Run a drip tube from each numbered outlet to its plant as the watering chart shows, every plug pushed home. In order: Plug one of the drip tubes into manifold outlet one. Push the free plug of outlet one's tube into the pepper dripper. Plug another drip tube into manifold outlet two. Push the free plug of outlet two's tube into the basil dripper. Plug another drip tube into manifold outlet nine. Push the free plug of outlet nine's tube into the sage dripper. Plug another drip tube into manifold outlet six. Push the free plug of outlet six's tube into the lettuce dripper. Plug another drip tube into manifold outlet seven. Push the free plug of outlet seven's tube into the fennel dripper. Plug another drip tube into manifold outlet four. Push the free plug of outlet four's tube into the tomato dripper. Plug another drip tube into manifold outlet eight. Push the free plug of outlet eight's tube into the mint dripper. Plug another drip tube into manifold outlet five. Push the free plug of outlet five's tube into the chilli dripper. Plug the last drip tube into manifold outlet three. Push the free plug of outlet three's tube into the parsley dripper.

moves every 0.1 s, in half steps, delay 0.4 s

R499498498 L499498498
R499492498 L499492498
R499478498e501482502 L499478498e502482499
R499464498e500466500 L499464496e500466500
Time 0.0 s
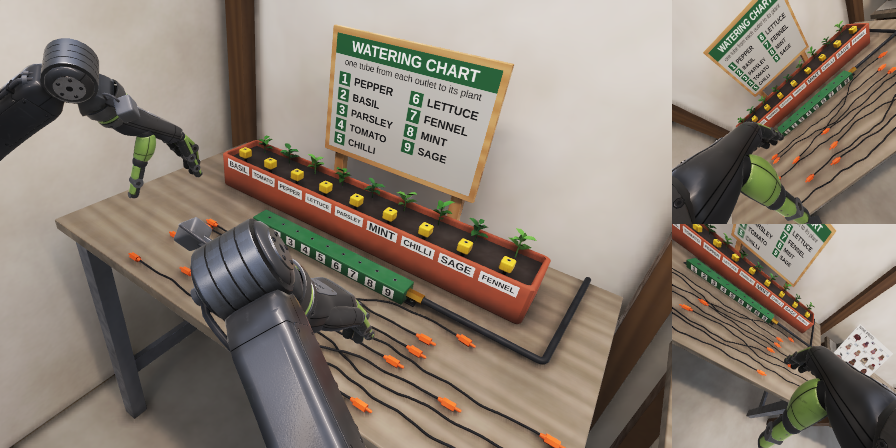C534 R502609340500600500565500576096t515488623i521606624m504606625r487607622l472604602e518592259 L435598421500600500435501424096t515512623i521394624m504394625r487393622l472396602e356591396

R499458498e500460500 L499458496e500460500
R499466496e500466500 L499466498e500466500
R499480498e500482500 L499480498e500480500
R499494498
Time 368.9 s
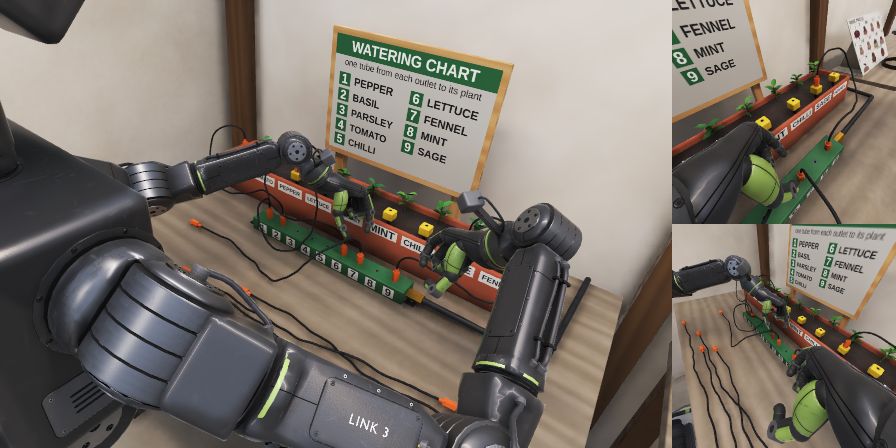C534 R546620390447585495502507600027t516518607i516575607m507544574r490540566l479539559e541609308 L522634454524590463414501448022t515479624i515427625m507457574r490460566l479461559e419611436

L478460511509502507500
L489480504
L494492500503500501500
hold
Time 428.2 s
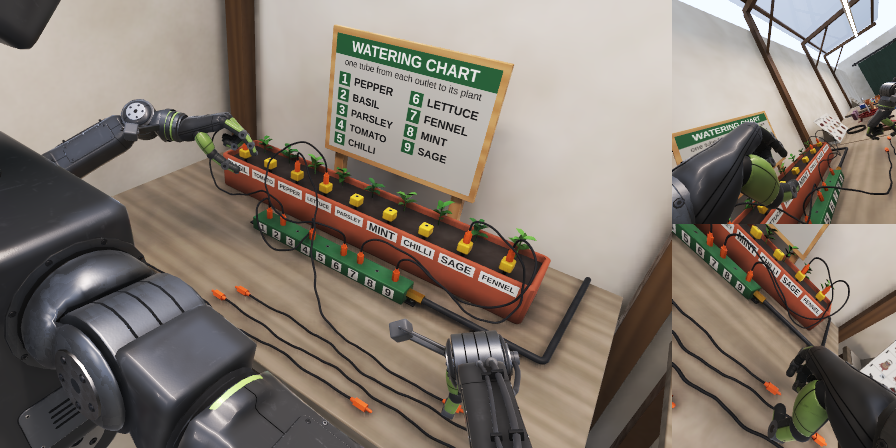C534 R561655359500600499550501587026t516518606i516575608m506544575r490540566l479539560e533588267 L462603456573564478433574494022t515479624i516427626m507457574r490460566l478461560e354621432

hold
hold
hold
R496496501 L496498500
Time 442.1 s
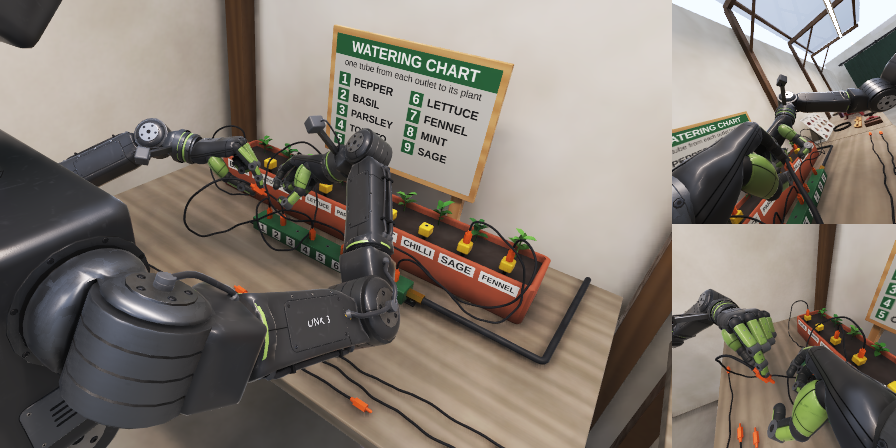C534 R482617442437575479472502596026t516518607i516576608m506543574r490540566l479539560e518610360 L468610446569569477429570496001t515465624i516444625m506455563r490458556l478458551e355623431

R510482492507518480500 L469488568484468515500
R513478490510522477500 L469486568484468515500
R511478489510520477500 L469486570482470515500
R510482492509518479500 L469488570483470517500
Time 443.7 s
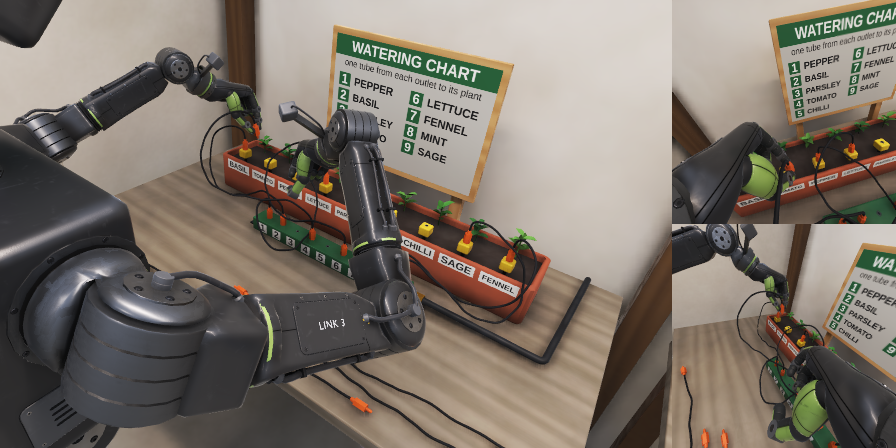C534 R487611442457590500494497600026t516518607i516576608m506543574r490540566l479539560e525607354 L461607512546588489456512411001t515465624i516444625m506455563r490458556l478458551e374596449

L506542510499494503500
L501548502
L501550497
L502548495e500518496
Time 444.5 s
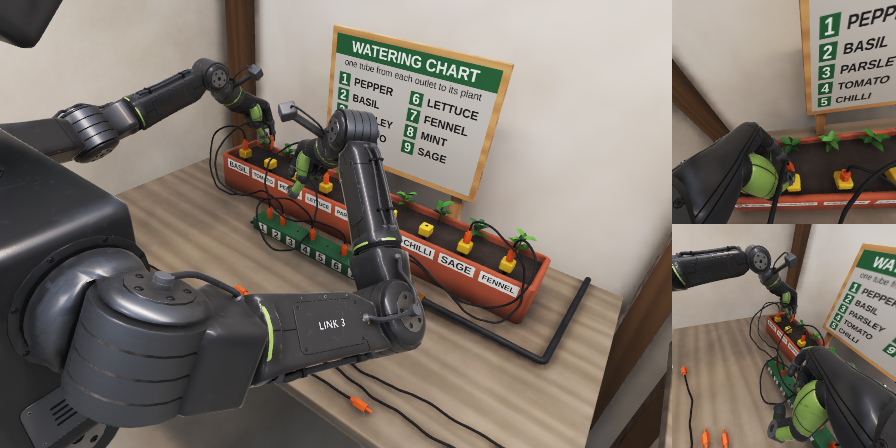C534 R487611441457590500494497600026t516518607i516576608m506543574r490540566l479539560e525607354 L467623523541591488470501405001t515465624i516444625m506455563r490458556l478458551e390594449

L500498496
hold
hold
hold
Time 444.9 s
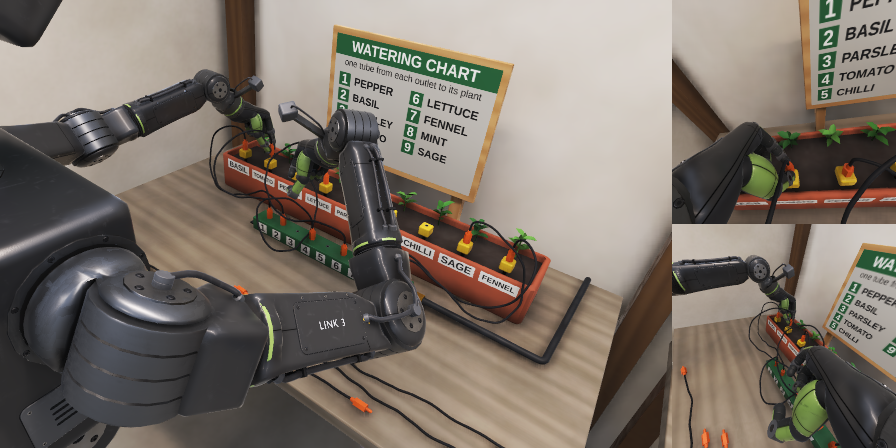C534 R487611441457590500494497600026t516518607i516576608m506543574r490540566l479539560e525607354 L467626523540591488470501405001t515465624i516444625m506455563r490458556l478458551e390596449

hold
L499496496
hold
hold
L500496496
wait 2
L499498496496500500500t503475490i504524489r500499499
L497500497493500498500t503476491i504523490
L497504499493500498500t503478492i504522491
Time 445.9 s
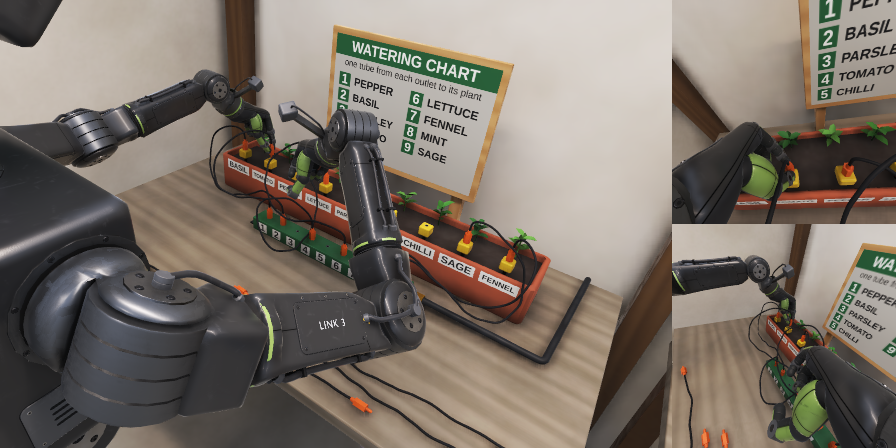C534 R487611441457590500494497600026t516518607i516576608m506543574r490540566l479539560e525607354 L467626523541591488470501405001t515465624i516444625m506455563r490458556l478458551e389596449

L497508499494500500500
L499508496i504522491
L499508496t503478492i504521491
L499510496
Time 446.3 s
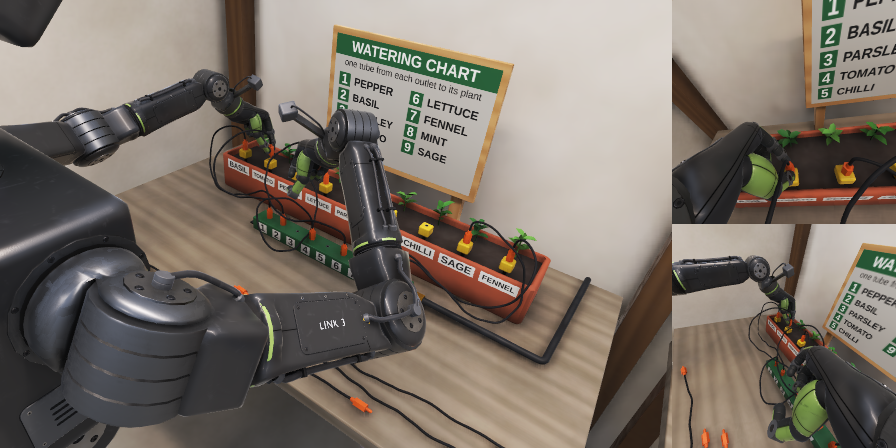C534 R487611441457590500494497600026t516518607i516576608m506543574r490540566l479539560e525607354 L466627523541590485470497405001t514465624i516443625m506455563r490457556l478458551e391595449

Lt503479493
hold
hold
L500512494t503472488i505527487
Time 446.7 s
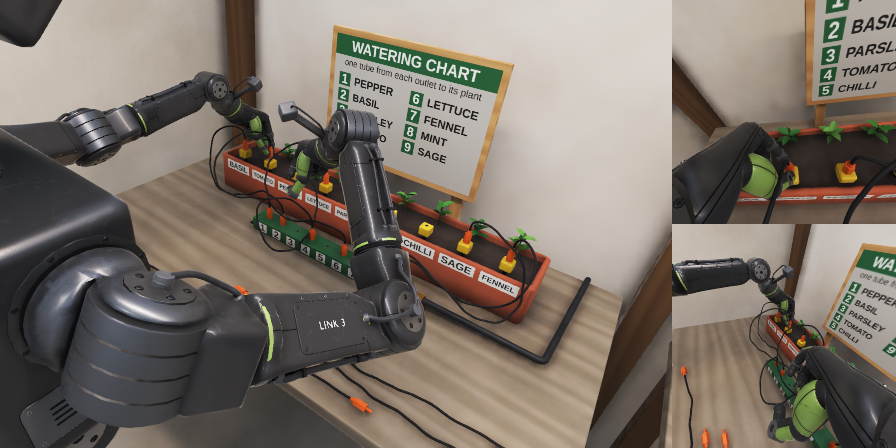C534 R487610441457590500494497600026t516518607i516576608m506543574r490540566l479539560e525607354 L466628523541590484470496405001t514465624i516443626m506455563r490457556l478458551e391595449

L500518494t504470487i506529485
L498524494
L497530493
L497532493
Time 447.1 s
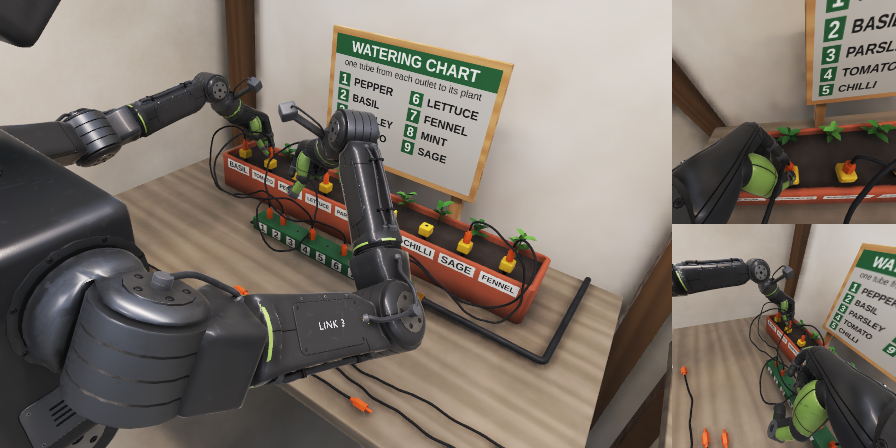C534 R487611441457590500494497600026t516518607i516576608m506543574r490540566l479539560e525607354 L466629523541590484470496405001t515465624i516444626m506455563r490457556l478458551e391596449

L497532493
L497520493
L500514494
L500506496
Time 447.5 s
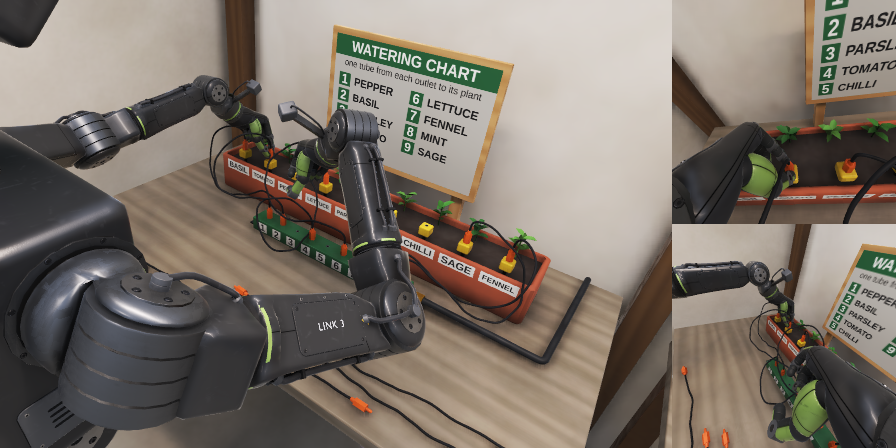C534 R487610441457590500494497600026t516518607i516576608m506543574r490540566l479539560e525607354 L466631523542589484470497405001t515465624i516444625m506455563r490457556l478458551e391597448

L500500496
hold
L500500496
hold
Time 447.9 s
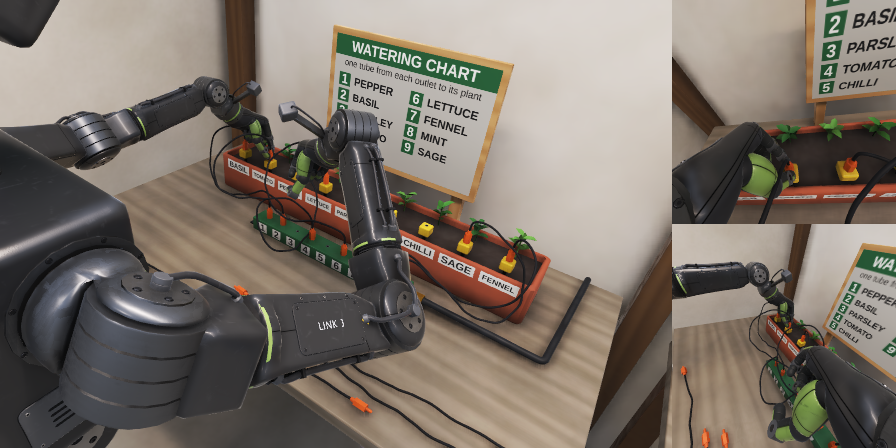C534 R487611441457590500494497600026t516518607i516576608m506543574r490540566l479539560e525607354 L466630523542589484470496405001t515465624i516444625m506455563r490457556l478458551e391596448

hold
L500498496t504471488i506528487
L500496496t503474489i505526488
L500494496t503475490i505525489
Lt503476491i504524489
L500494496i504523490
Lt503477491
Lt503478492
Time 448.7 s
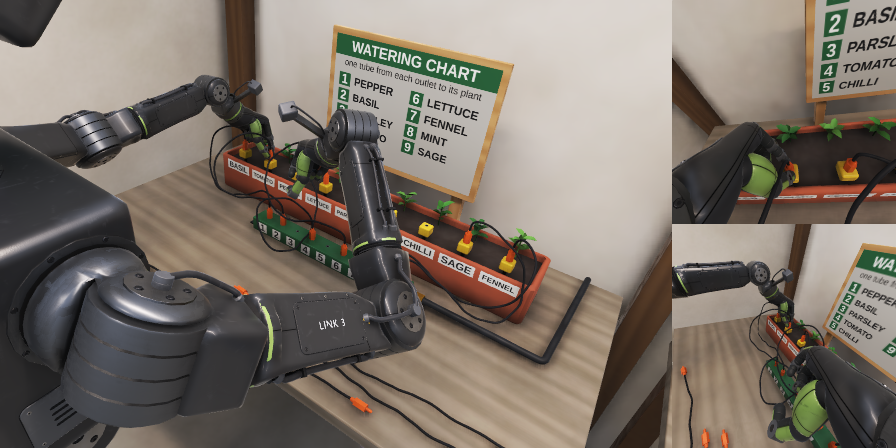C534 R487611442457590500494497600026t516518607i516576608m506543574r490540566l479539560e525607354 L466630523541590483470496405001t514465624i516443626m506455563r490457555l478458551e391596449

Li502523490
Li502522490
Lt502486495i501514494m500501503r500501502l500501501
L500496496t501502499i499497499m500502507r500501504l501502505
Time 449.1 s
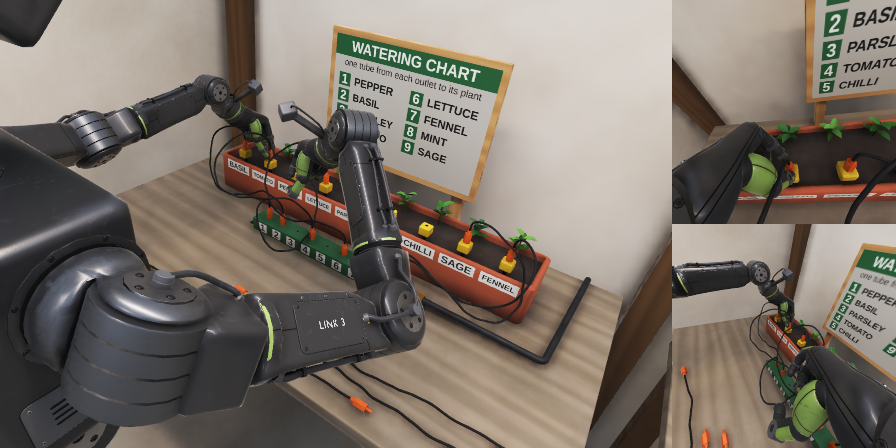C534 R487611442457590500494497600026t516518607i516576608m506543574r490540566l479539560e525607354 L466630523541590483470496405001t514465624i518443626m506455563r490457556l478458551e391596449

L499494496t500513500i498485500m500501507r500502508l501503506
L497492497t501515500i498483500m500500506r500501505l501501505
L487484501t501514500i497485500m500500503
L479472502t500506500i498495499m500500504r500500502l500500502
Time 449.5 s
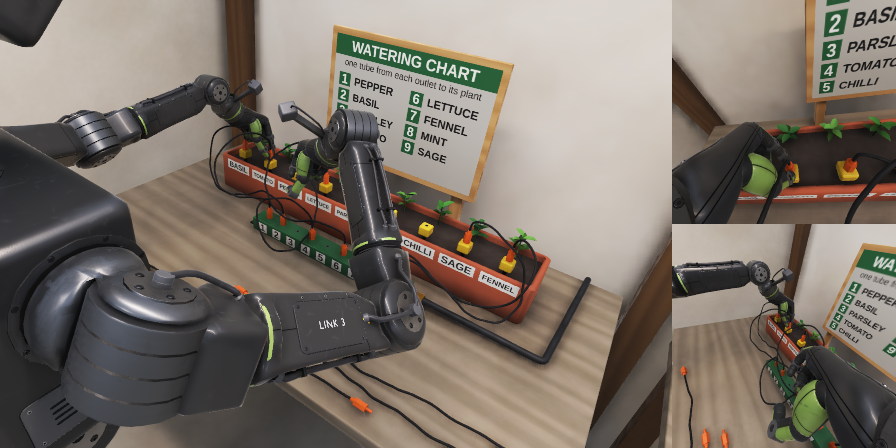C534 R487611442457590500494497600026t516518607i516576608m506543574r490540566l479539560e525607354 L466630523541590483470496405001t514466624i518443626m506456565r490458557l478459552e391596449

L471454503502500506500t500501500
L468438502504500509500t500499500i500501500r500500502l500500502
L467426502506500515500r500500502
L464420501505500519500t500499500
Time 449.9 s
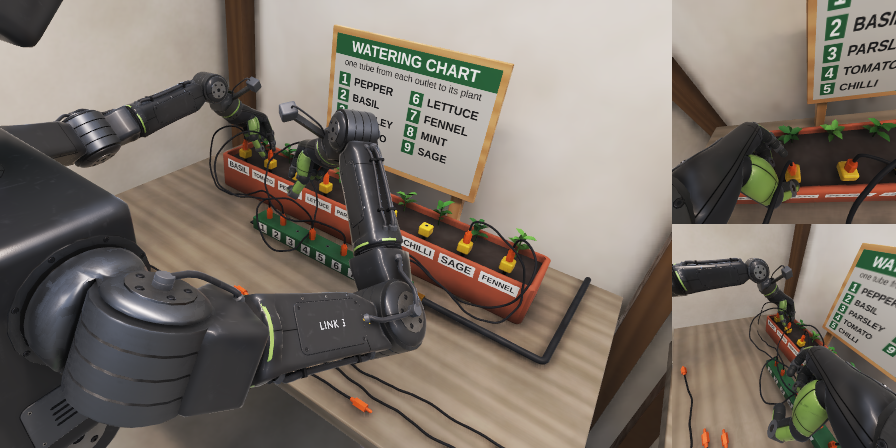C534 R487611441457590500494497600026t516518607i516576608m506543574r490540566l479539560e525607354 L464627524541590483470496405024t515481624i515426625m506457572r490459563l479461557e390595449

L465414503506500521500i500501500l501500501
L465416505506500521500
L467422504505500519500
L469432503505500517500
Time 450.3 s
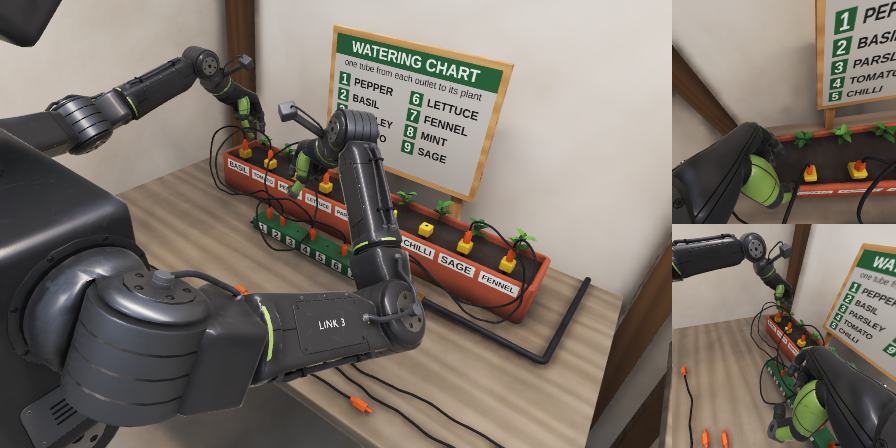C534 R487611441457590500494497600026t516518607i516576608m506543574r490540566l479539560e525607354 L456612525531594487471496404023t515480624i515426625m506456574r490459565l478461559e387587451

L479450502505500513500
L489470500503500507500
L497486497
hold
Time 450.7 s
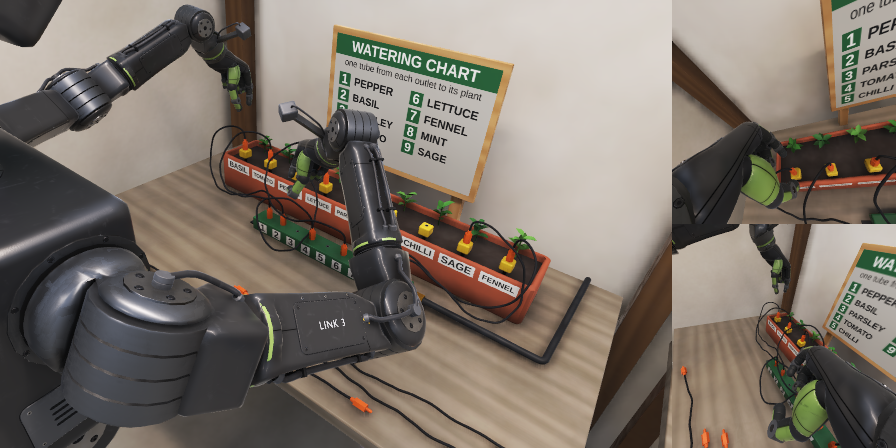C534 R487611441457590500494497600026t516518607i516576608m506543574r490540566l479539560e525607354 L448596527518598491472496404022t515479624i515427625m506456574r490459566l479461560e389576452

hold
hold
Lt500501500i500499500
Lt500508502i500491502
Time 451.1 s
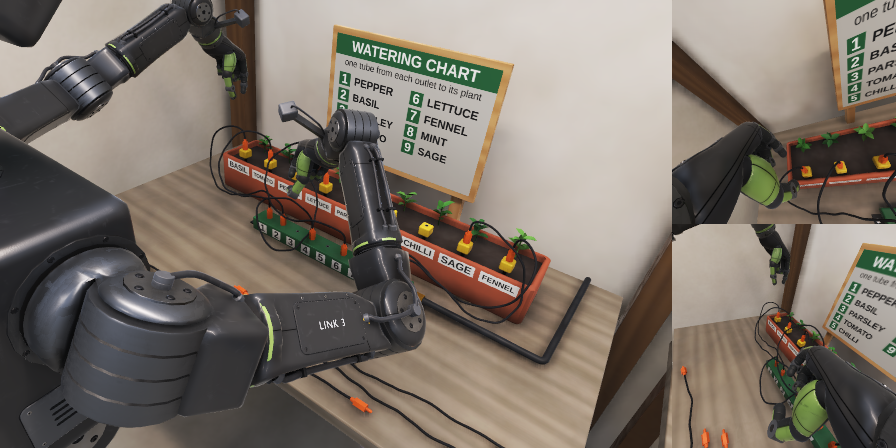C534 R487611442457590500494497600026t516518607i516576608m506543574r490540566l479539560e525607354 L447593528514599492472496404022t515479624i515427625m506456574r490459566l479461560e390573452

Lt500519502i500479501
Lt500528500i500473499
Lt500525497i500477497
hold
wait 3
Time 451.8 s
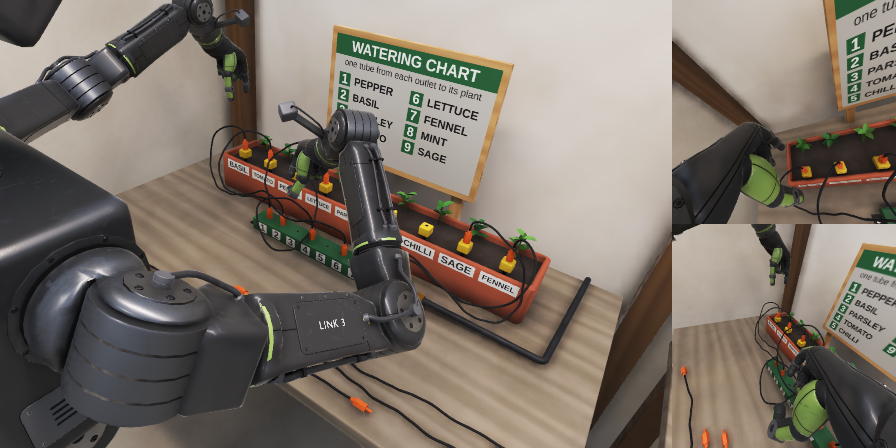C534 R487611441457590500494497600026t516518607i516576608m506543574r490540566l479539560e525607354 L447593528515599492472496404056t515501626i515403626m506456574r490459566l479461560e390573452

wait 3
Ri500501502
Rt501496507i499506509
Rt502487515i498517516
Rt499476516i499522514
Rt499475510i500522507
hold
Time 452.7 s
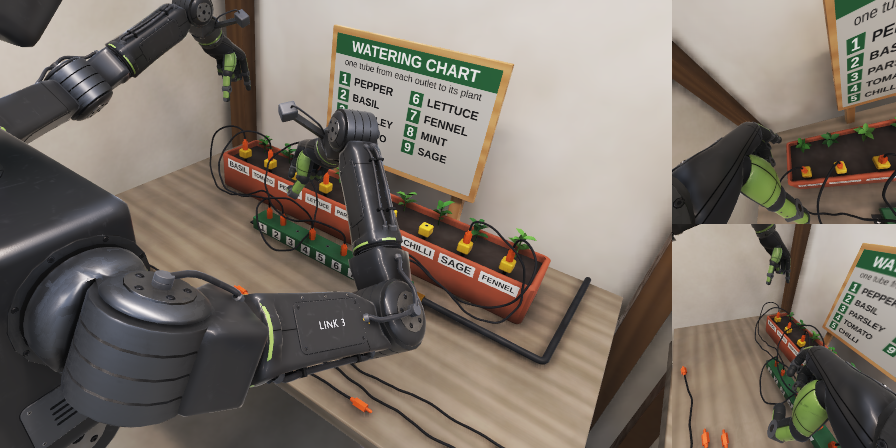C534 R487611441457590500494497600026t516518607i516576609m506543574r490540566l479539560e525607354 L447593528515599492472496404070t515512623i515397624m506456574r490459566l479461560e390573452

Rt499493499i501506499
Rt499497499
Rt499498499
hold
